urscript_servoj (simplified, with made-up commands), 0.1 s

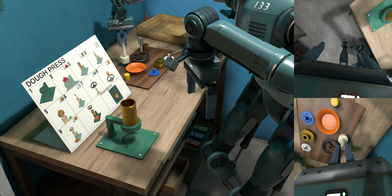R joints 65 76 -67 82 -96 88 103, 436 -525 128, 0 -1 -100, 99 -16 0, 15. L joints 99 57 -81 120 -77 102 -116, 377 225 276, 0 0 -100, 0 -100 0, 110. Torso joints 388. Base. Camera 660 873 767, -18 -81 -56, -96 27 -8
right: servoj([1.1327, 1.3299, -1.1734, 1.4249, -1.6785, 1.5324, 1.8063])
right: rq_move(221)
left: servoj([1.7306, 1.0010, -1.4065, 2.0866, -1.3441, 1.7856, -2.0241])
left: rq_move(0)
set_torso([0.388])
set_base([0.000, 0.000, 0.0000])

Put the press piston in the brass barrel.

right: servoj([1.1877, 1.3326, -1.1367, 1.5491, -1.6711, 1.6354, 1.9091])
right: rq_move(255)
